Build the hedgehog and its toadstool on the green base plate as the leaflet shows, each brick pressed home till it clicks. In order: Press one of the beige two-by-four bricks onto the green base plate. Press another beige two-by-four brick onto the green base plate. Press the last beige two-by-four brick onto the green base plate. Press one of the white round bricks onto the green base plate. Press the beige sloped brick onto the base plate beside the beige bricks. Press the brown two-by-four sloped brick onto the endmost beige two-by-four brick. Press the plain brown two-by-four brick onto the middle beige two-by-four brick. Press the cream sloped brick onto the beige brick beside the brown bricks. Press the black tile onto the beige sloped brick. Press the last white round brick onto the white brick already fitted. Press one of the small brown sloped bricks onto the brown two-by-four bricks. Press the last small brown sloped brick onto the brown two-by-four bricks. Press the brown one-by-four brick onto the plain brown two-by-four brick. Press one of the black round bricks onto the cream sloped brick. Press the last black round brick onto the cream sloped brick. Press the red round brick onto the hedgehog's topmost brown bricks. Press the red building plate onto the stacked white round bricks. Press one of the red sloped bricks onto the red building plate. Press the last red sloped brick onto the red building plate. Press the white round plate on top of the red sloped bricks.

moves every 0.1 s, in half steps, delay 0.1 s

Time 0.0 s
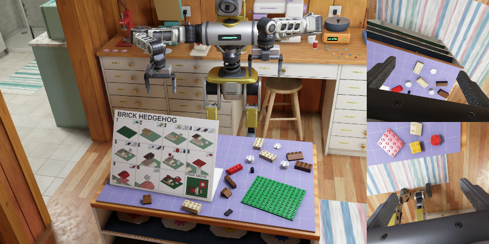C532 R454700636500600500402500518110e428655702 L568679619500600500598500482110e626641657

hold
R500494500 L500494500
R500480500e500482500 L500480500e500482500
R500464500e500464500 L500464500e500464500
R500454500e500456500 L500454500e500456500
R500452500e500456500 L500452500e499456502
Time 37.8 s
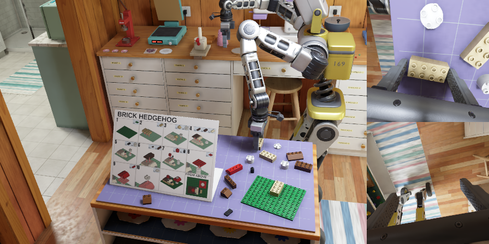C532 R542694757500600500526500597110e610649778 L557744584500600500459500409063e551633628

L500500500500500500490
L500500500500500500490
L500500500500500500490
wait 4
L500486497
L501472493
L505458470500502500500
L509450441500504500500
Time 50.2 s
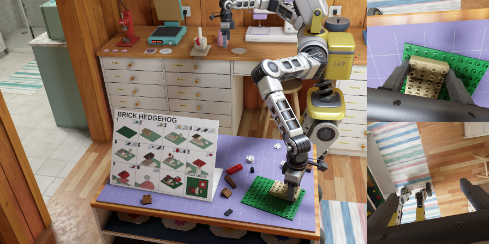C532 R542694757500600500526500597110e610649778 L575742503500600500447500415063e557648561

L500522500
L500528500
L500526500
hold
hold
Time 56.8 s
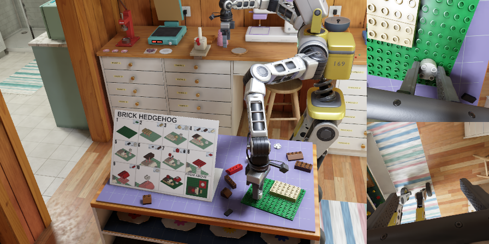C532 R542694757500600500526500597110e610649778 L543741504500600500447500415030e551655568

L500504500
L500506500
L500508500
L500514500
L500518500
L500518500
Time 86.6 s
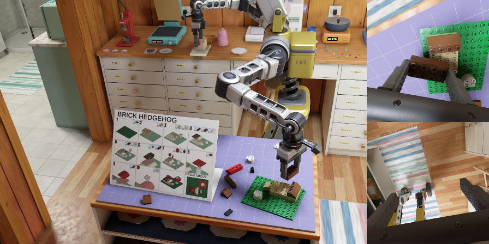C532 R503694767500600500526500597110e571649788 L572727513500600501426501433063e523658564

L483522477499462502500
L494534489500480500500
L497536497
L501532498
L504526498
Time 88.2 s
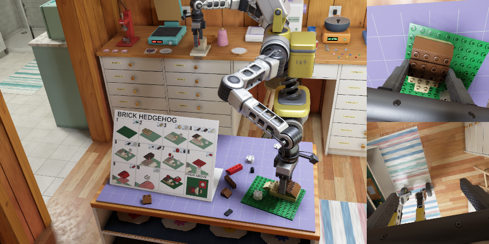C532 R503694767500600500526500597110e571649788 L568737507500600501448501415063e526661561

L500504500
L500510500
L500516500
L500524500500500500500
L500528500
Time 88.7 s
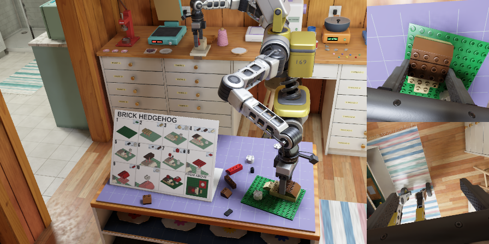C532 R503694767500600500526500597110e571649788 L568737507500600500448500415063e526661561

L500526500
hold
hold
L500512500
L500504500502500501510
L500502500502500501508
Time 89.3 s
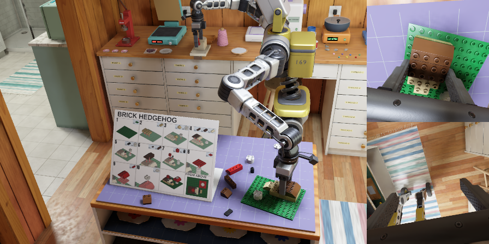C532 R503694767500600500526500597110e571649788 L568738507500600500448500415065e526661561

hold
hold
L500498500
hold
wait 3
L500488500
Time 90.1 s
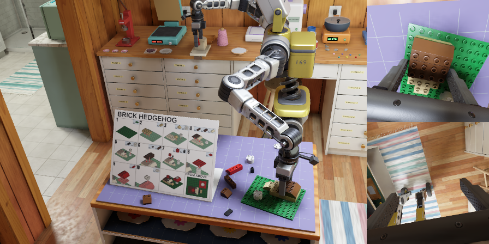C532 R503694767500600500526500597110e571649788 L568738507500600500448500415071e526661561

L497474503500498500500
L483464522500486500500
L463464545500472500500
L444478568500456500500
L431496586501446498500
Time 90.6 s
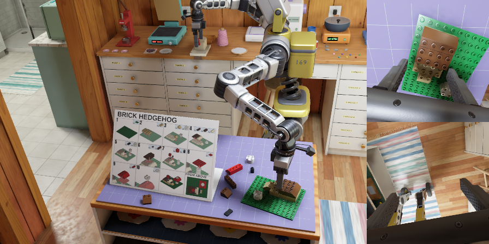C532 R503694767500600500526500597110e571649788 L565731512500600500457500409071e521658567

L426504595501448498500e439494601
L425508596500456500503
L426508595500464500500
L424508593503472500500
L424510593503478500500
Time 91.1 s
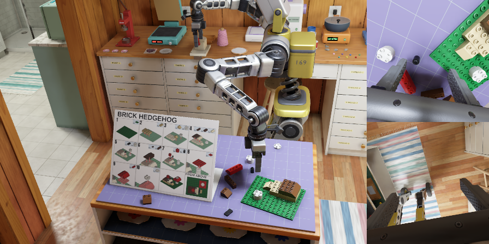C532 R503694767500600500526500597110e571649788 L544731537500600499500499400074e505655595

L423510592502482501500
L418510588500486500500
L412508583500488500500
L405508573502490501500
L398506563502492501500
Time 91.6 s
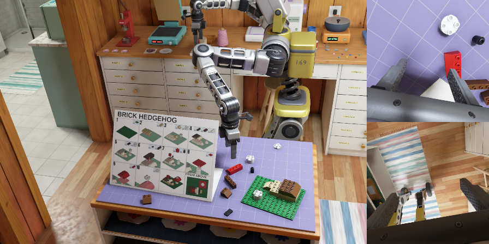C532 R503694767500600500526500597110e571649788 L522734562500600499517499401074e503653627

L392506552500494500500
L388506543500494500500
L385506535
L384504529
L394504525
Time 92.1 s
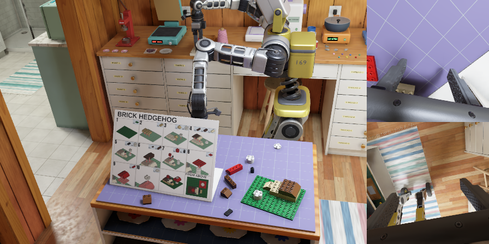C532 R503694767500600500526500597110e571649788 L492736576500600500522499403074e507655642

L411506521502498501503
L437506514
L462506507
L483504501
hold
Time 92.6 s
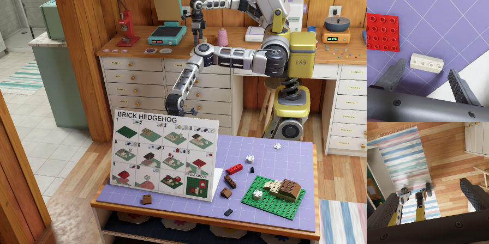C532 R503694767500600500526500597110e571649788 L471737581500600500523500403077e506659640

hold
hold
hold
hold
L500506500
L502514501
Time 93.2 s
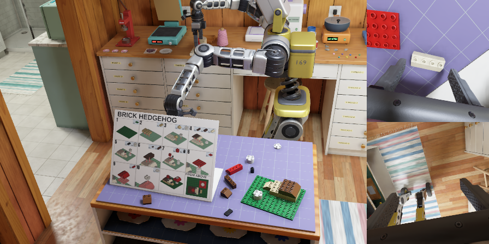C532 R503694767500600500526500597110e571649788 L470737581500600500523500403077e506659639

L502524501500502500500
L500528500
L500526500
L500518500
L500508500
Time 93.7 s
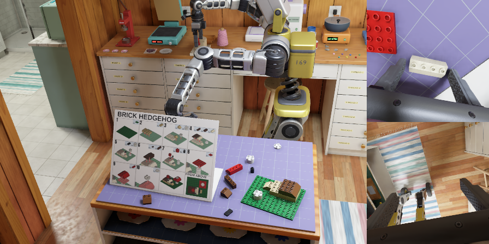C532 R503694767500600500526500597110e571649788 L470743581500600500522500403077e505663639

hold
L500500500500500500460
L500500500500500500460
L500500500500500500460
L500500500500500500490
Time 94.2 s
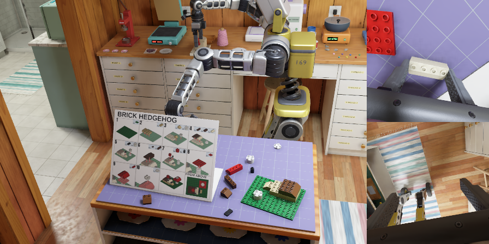C532 R503694767500600500526500597110e571649788 L470744581500600500522500403063e505663639

L500500500500500500490
L500500500500500500490
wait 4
L510494498
L524488494
L549482487
L572482481
L595482476e505470507
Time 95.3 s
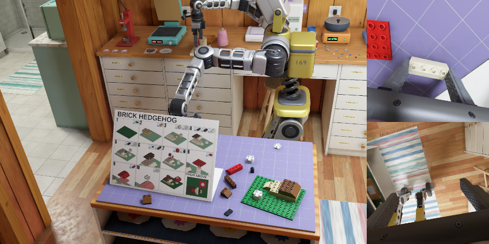C532 R503694767500600500526500597110e571649788 L476742579500600500522500403063e506661640

L607484474
L611484469
L611486464500502497500
L608486458500506497500
L604486453498510499500
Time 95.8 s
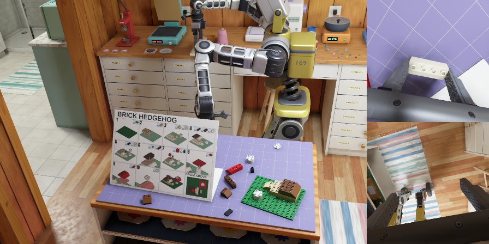C532 R503694767500600500526500597110e571649788 L502738573499600500522500403063e506655638

L599486443500516500500
L593486432500522500500
L584486419500526500500
L576486412498532499500
L568488406498536499500
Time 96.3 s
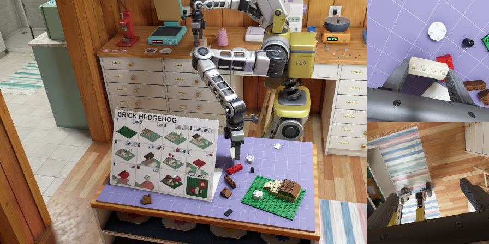C532 R503694767500600500526500597110e571649788 L531733555499600500505501400063e502655616

L564488405498538499500
L564488402500538500500
L563486403500538500500
L564488408498538499500
L562490413497536500500
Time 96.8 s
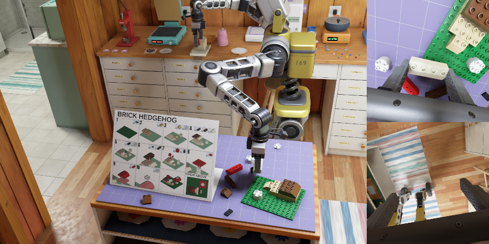C532 R503694767500600500526500597110e571649788 L550730528500600501470501405063e509658585

L550494430499530502500
L536502449500522500500
L518518473498512499500
L505532491
L501534498
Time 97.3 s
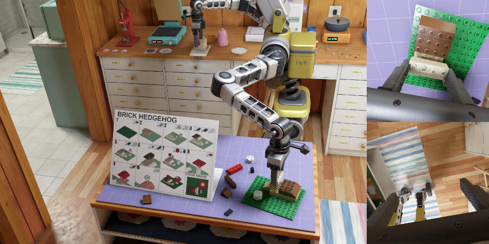C532 R503694767500600500526500597110e571649788 L562730512500600501448501415063e519660568

L501526498
L501514498
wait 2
L502500501
hold
L502502501
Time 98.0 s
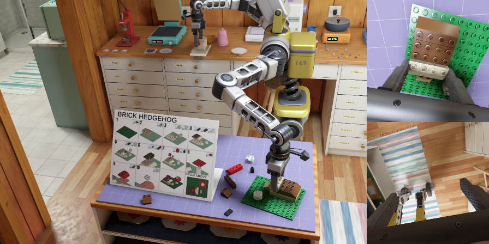C532 R503694767500600500526500597110e571649788 L562736511500600500448500415063e520661567

L500504500
L500506500
hold
L500504500
L500504500
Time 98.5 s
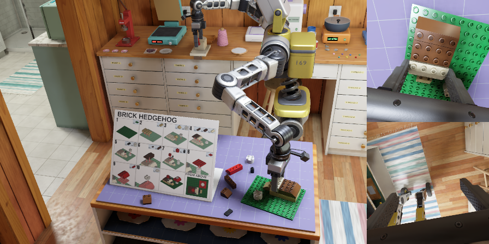C532 R503694767500600500526500597110e571649788 L562737511500600500448500415063e521661567

L500510500
L500516500
L500522500
L500528500
hold
hold
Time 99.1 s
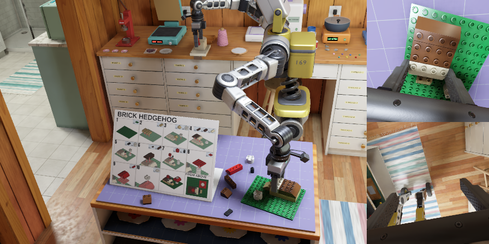C532 R503694767500600500526500597110e571649788 L562738511500600500448500415063e521661566

hold
L500512500
L500502500502500501510
L500500500502500501508
L500500500
hold
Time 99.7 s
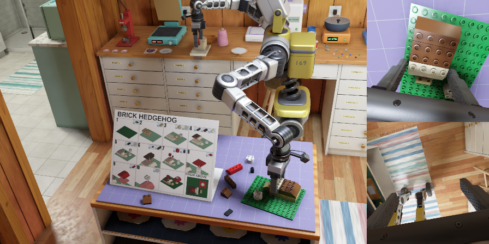C532 R503694766500600500526500597110e571649788 L562738511500600500448500415070e521661566

hold
hold
L500488500
L500476497
L496466483
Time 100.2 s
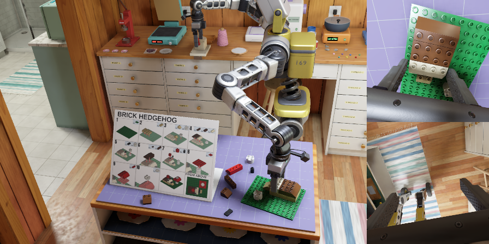C532 R503694767500600500526500597110e571649788 L562736511500600500448500415071e521661566

L493460462
L489470430500502500500
L483488406500502500478
L473506403500502500500
L461518411500502500475
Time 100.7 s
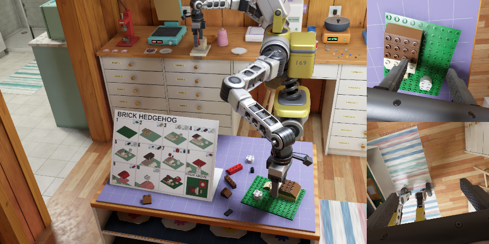C532 R503694767500600500526500597110e571649788 L560729497500600500447500415069e527661560

L449528427
L441538443499502502500
L432538459499506502500
L421528479497510500500
L409520498497512500500
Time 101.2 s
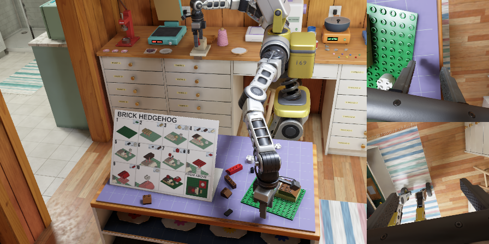C532 R503694767500600500526500597110e571649788 L544738478500600501444501417044e544667549

L404506522499516502500
L406494538500522500500
L412486543499522502500
L432488539499518502500
L452494527500512500500
